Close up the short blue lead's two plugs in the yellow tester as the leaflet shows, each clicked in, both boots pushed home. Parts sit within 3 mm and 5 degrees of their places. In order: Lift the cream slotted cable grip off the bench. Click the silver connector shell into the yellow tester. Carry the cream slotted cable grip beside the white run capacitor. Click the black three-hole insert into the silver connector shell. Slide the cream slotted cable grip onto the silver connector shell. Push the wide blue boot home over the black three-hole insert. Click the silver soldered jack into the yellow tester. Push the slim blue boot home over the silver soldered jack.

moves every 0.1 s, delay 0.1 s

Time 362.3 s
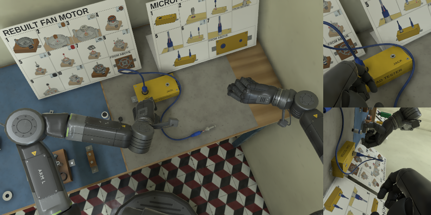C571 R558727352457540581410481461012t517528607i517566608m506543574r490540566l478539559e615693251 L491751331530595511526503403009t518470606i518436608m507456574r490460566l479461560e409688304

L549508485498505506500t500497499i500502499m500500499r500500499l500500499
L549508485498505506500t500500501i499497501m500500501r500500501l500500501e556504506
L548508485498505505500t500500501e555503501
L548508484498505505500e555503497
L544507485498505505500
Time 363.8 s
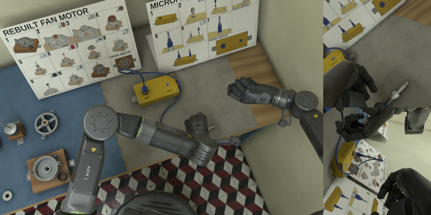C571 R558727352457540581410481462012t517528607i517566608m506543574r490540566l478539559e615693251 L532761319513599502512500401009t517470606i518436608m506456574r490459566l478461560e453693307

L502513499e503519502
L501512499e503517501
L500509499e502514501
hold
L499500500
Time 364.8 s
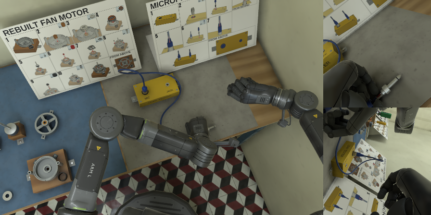C571 R558727352457540581410481462012t517528607i517566608m506543574r490540566l478539559e615693251 L533769319514599502513500401003t517466606i518440608m506456574r490459566l478461560e454704309

Lt500499500i501505500
Lt500498500i500505500
Lt500497500i500505500
Lt501498498i501503498l500500499
Lt501490493i502510492m500500498r500500498l500500498
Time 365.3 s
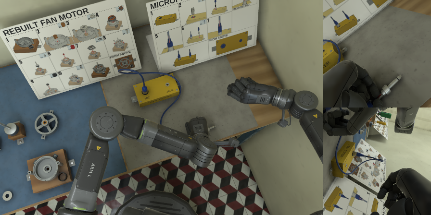C571 R558727352457540581410481462012t517528607i517566608m506543574r490540566l478539559e615693251 L533769319514599502513500401000t517464607i519446609m506456574r490459566l478461560e454704309

Lt502483488i504516487m500500497r500500497l501500497
Lt502482488i502517487m500500497
Lt503482489i502517489m500500497r500500497l501499497
Lt503482490m500500497r500500497
Lm500500497r500500497l500500498
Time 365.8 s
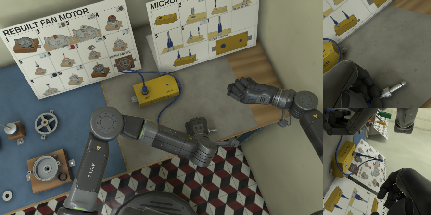C571 R558727352457540581410481462012t517528607i517566608m506543574r490540566l478539559e615693251 L533769319514599502513500401000t517462605i519449606m506456570r490459562l479460556e454704309

Lt504482489m500500497r500500497l500500498
L499490499e499502500
L499475499t504482488m500500497r500499497l500499498e496501501
L498466502500502502500
L496466505501504506500
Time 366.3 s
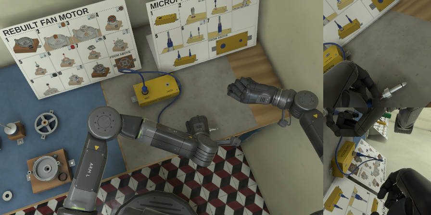C571 R558727352457540581410481462012t517528607i517566608m506543574r490540566l478539559e615693251 L533763319513599502513500401000t517462605i519449607m507456565r491459558l479459553e453704309

L494469509503507511500m500499498r499499499l500499498
L493472512504511516500e503486497
L491474514504513519500e505490497
L490476515504514520500r500499499e505486496
L490476516504514520500e505479494
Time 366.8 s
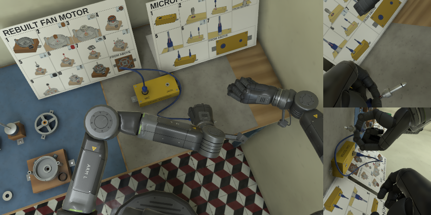C571 R558727352457540581410481462012t517528607i517566608m506543574r490540566l478539559e615693251 L529749325491599506497506400000t517462605i519449607m507455563r490458556l478458551e454696308

L489476516505514520500
L489477515505514520500e504485495
L489479515505514520500e502495498
L489481516505514520500e502495498
L489485516504514519500e501497499
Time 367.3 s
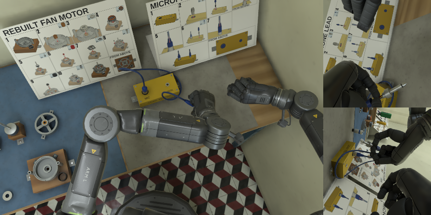C571 R558727352457540581410481462012t517528607i517566608m506543574r490540566l478539559e615693251 L522736335456587522466507406000t517462605i519449607m507455563r490457556l478458551e455687305

L488488516505514519500e497501501
L487491516507514518500e494505503
L486494516509515517500e489505504
L485497515511517514500
L484500516513518512500
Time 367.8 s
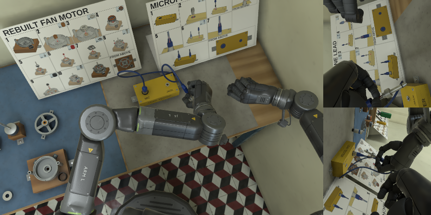C571 R558727352457540581410481462012t517528607i517566608m506543574r490540566l478539559e615693251 L515730345440565546441502419000t517462605i519449607m507455563r490457556l478458551e452687306

L483504517514518511500
L483508517513517510500
L483511518513517511500
L483512518513518511500
L482513518513518511500
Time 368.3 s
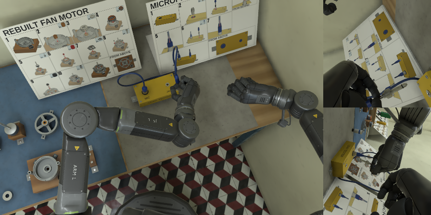C571 R558727352457540581410481462012t517528607i517566608m506543574r490540566l478539559e615693251 L508733355447540575419504441000t517462605i519449607m507455563r490457556l478458551e439687308

L483513517512517510500e474504501
L485513516511516509500e478504500
L489512511508511507500e486505500
L494512505504505503500
L497510500
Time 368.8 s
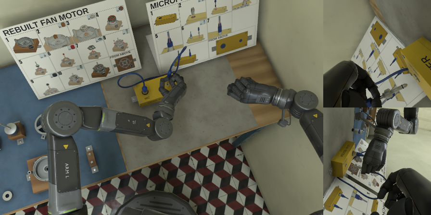C571 R558727352457540581410481462012t517528607i517566608m506543574r490540566l478539559e615693251 L501740365467514593405497467000t517462605i519449607m507455563r490457556l478458551e427689308

hold
hold
L499499499
hold
L499500500501500497500
L498501502503500491500
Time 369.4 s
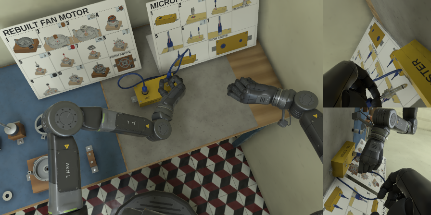C571 R558727352457540581410481462012t517528607i517566608m506543574r490540566l478539559e615693251 L501742365468514594405498468000t517462605i519449607m507455563r490457556l478458551e427691308

L497503502503500490500
L498505501
L499505500499501498500
L499505499497501499500
L499505498494501498500
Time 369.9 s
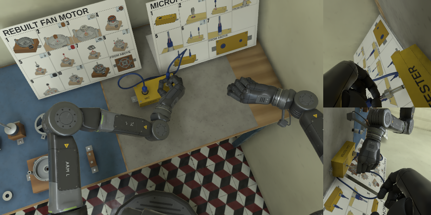C571 R558727352457540581410481462012t517528607i517566608m506543574r490540566l478539559e615693251 L501745366470516594405508468000t517462605i519449607m507455563r490457556l478458551e425696309

L499506498490501497500e496496499
L499506497488501496500
L499507497487501496500
L499508497490501496500
L499509497494501498500t506482488i504517486
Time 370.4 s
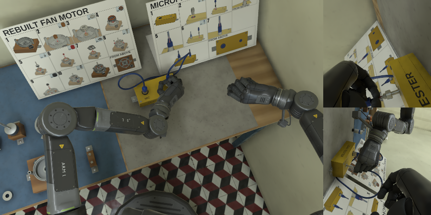C571 R558727352457540581410481462012t517528607i517566608m506543574r490540566l478539559e615693251 L501748365473534590406508468000t516462605i519448608m507455563r490457556l478458551e422695309

L499512497
L499515498
L498517498
L498517498
L498514498
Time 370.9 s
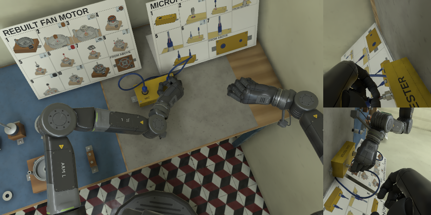C571 R558727352457540581410481462012t517528607i517566608m506543574r490540566l478539559e615693252 L501752365474537589405509469000t515462605i519448607m507455563r490457556l478458551e421697309

Lt506482488
hold
hold
L499511497499500501500
hold
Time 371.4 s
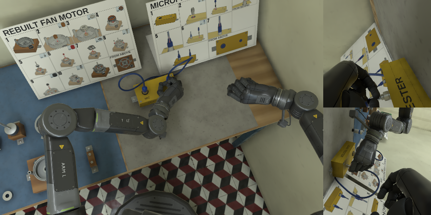C571 R558727352457540581410481462012t517528607i517566608m506543574r490540566l478539559e615693252 L501753365474537589406509468000t513461604i519448607m507455563r490457556l478458551e421698309

hold
L499505497
L499501497t506487492i503514490e501496500
L499500497t502495498i501505497e503496500
Lt500501500i500499500
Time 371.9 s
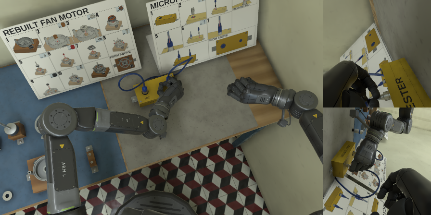C571 R558728353457540581410481462012t517528607i517566608m506543574r490540566l478539559e615693252 L501753365474537589406509468000t513461605i519448608m507455563r490457556l478458551e421698309

L498500498t500501500
Lt500502500i500499500
Lt500503500i500498500
Lt500506501i499493500m500501502r500501501l500501501
Lt502510501i498486499m500501505r500503503
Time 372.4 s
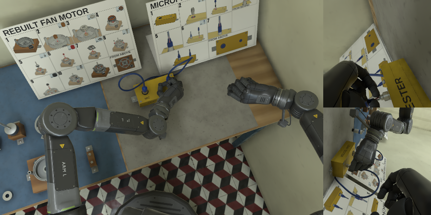C571 R558727352457540581410481462012t517528607i517566608m506543574r490540566l478539559e615693251 L501753365474537589405508468000t513465605i519445608m507455563r490457556l478458551e421697309

Lt503507501i498489499m500502507r500502506l500501504
Lt503503501i499495500m500501507l501503505
Lt503500501m500500506r500500503l501502506
Lr500500502
Lr500500502l500499503
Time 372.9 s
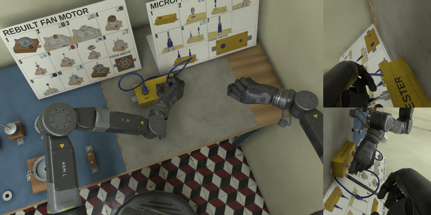C571 R558727352457540581410481462012t517528607i517566608m506543574r490540566l478539559e615693251 L501753365473537589405508468012t516472606i517433608m507457572r490460562l479461556e421697309

Lr500500502l500500502
Lr500500502
Lr500500502
hold
L499498499
L499491499499500502500
L499483500498500504500
L500479500498500505500
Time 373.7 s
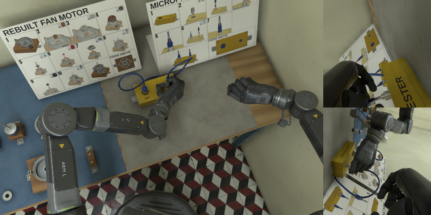C571 R558727352457540581410481462012t517528607i517566608m506543574r490540566l478539559e615693251 L501752365473537589405507468012t517472607i517433608m507457574r490460566l478461560e421696309

L500480500499500505500
L499487500499500503500
hold
L499499499
Lt500497500i500503500
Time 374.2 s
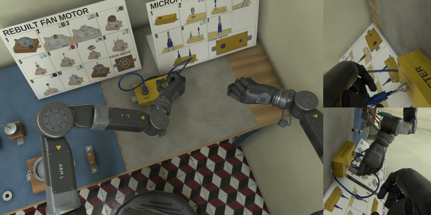C571 R558727352457540581410481462012t517528607i517566608m506543574r490540566l478539559e615693251 L501744365471538588405500468012t517472607i517433608m507457574r490460566l478461560e422689307

Lt500495500i500505500
hold
Li500505500
Li500505500
Lt500504500i501505500
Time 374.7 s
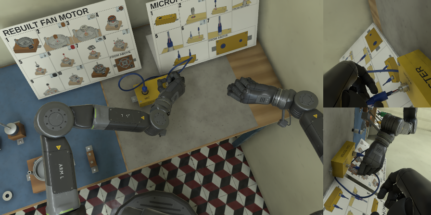C571 R558727352457540581410481462012t517528607i517566608m506543574r490540566l478539559e615693251 L501744365471538588405500468005t517468607i518440608m507457574r490460566l478461560e422689307

Li501505500
Lt501496498i501504498
Lt502486494i502510493m500500498r500499498l501499498
Lt502479489i503515488m500500497r500500497
L498500500t502480489i503517488m500500497r500500497l501500497
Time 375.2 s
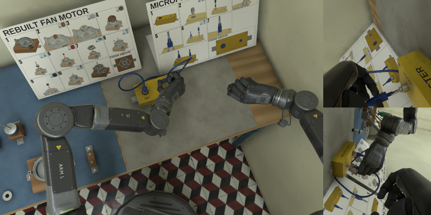C571 R558727352457540581410481462012t517528607i517566608m506543574r490540566l478539559e615693251 L501744365471538588405500468002t518467606i519444607m507457572r490459565l479461559e422689307

L499505500t502479488i504519487m500500497r500500497l500500497e504502501
L499511500i504520486m500500497r500500497e505505502
L499515499t502484491i503517489m500500497r500500497l500500498
L499515500t502488494i503513492m500500497r500500497l501499498
L499511500t501492496i502510494m500500497l501499498
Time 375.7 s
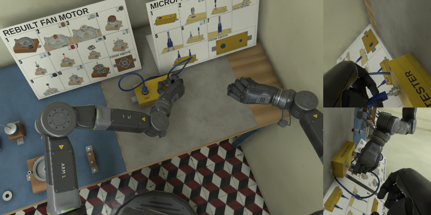C571 R558727352457540581410481462012t517528607i517566608m506543574r490540566l478539559e615693251 L501749365471538588405500468001t517466606i519443608m507456568r490460560l479460555e423691308

L499507499t501490495i502511493m500500497r500499497l500499498
L499506499t502488494i503513492m500500497l500500498
L499508500t502486492i503515490m500499498l500499498
L499508500t503484491i504516489r499499499l500499499
Lt504482489i504518487m500499499
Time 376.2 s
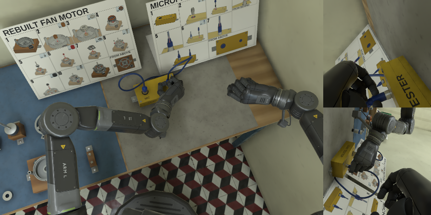C571 R558727352457540581410481462012t517528607i517566608m506543574r490540566l478539559e615693251 L501752365471537588405501468001t516466606i518444608m507456563r490459557l479459552e423694309

Lt505480488i505519485r499498499
Li505519486
hold
L499503499
L499501499t503485492i503515490
Lt501495497i501506497
L499501499t500501500i500499500
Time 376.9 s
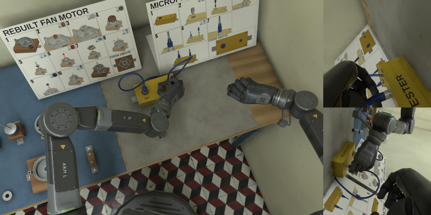C571 R558727352457540581410481462012t517528607i517566608m506543574r490540566l478539559e615693252 L501752365471538588405500468001t516466606i519444608m507455562r490457556l478458551e423694309

Lt500502500
Lt500503500i500498500
Li500498500
Lt500506501i499493499m500500502r500501501l500501501
L499498498t501509502i499491500m500501506r500501502l500500503
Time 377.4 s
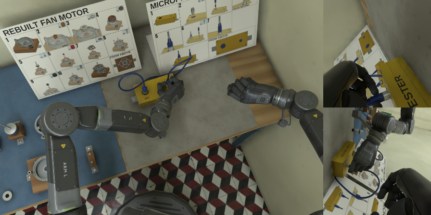C571 R558727353457540581410481462012t517528607i517566608m506543574r490540566l478539559e615693251 L501753365471538588405500468006t515469606i518441608m507455562r490457556l478458551e423694309

Lt501506500m500502507r500502506l500501503
Lt501500499m500501507r500501504l501502506
L499498497m499500506
L503495486t501498500r500502503l500500503e505496500
L506490474500499500500r500502503l500500502e509491499
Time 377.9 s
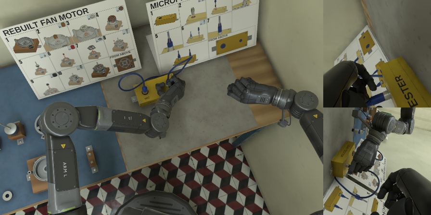C571 R558727352457540581410481462012t517528607i517566608m506543574r490540566l478539559e616693251 L501752365471538588405500468015t516475606i517432608m506457572r490459561l478461557e423694309

L506483467498496501500m500500501r500501503e512486498
L503476464495493502500e512479496
L498471462491490503500i500501500r500499501e515473493
L495464461489487504500r500499501
L494462460489486505500r500499501
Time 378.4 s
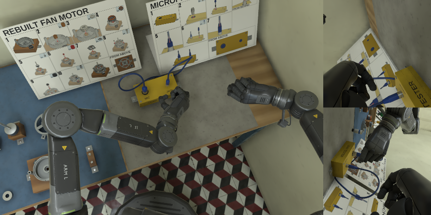C571 R558727352457540581410481462012t517528607i517566608m506543574r490540566l478539559e615693251 L503743348462543582408495460014t517474606i517432608m506457574r490461565l478461559e428685307

L495465462490487505500
L496477475493491503500
hold
hold
L499499500
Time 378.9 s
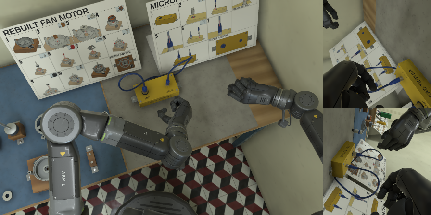C571 R558727352457540581410481462012t517528607i517566608m506543574r490540566l478539559e615693251 L500730333446550568417483447014t517474606i517433608m506457574r490460566l478461559e433674303

hold
hold
hold
hold
hold
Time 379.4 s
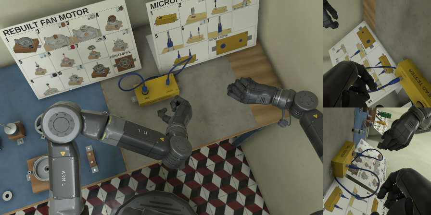C571 R558727352457540581410481462012t517528607i517566608m506543574r490540566l478539559e615693251 L500730333446551567417483446014t517474606i517433608m506457574r490460566l478461559e433674303

hold
hold
hold
hold
hold
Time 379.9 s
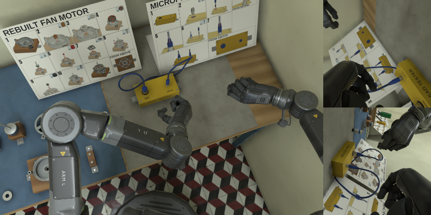C571 R558727352457540581410481462012t517528607i517566608m506543574r490540566l478539559e615693251 L500730333446551567417483446014t517474606i517433608m506457574r490460566l478461559e433674303

hold
hold
hold
hold
hold
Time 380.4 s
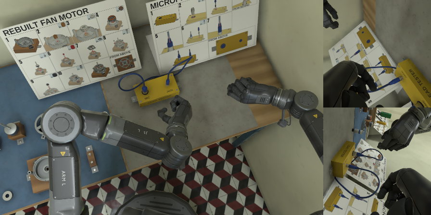C571 R558727352457540581410481462012t517528607i517566608m506543574r490540566l478539559e615693251 L500730333446551567417483446014t517474606i517433608m506457574r490460566l478461559e433674303

done
